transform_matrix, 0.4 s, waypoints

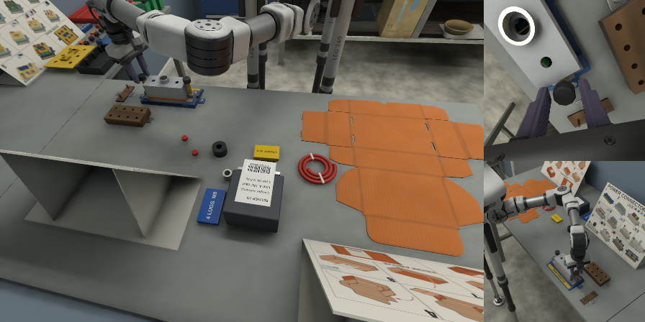R 385 -491 90, 0 0 -100, 94 -34 0, 35. Base. Camera 996 -5 524, -57 -16 -81, -18 98 -7
matrix: 0.340 0.941 -0.003 0.385 0.941 -0.340 0.002 -0.491 0.001 -0.004 -1.000 0.090; gripper: 0.035
base: 0.000 0.000 0.000

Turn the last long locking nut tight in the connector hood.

matrix: -0.604 0.797 -0.002 0.384 0.797 0.604 -0.001 -0.491 0.000 -0.003 -1.000 0.090
